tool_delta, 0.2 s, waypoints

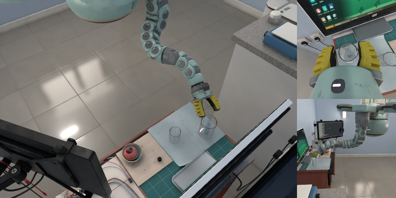R 227 795 571, 36 56 -74, -90 0 -44, 53. Camera 1711, -3 77 63, 100 4 0

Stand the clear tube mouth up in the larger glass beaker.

R505500464500500500534
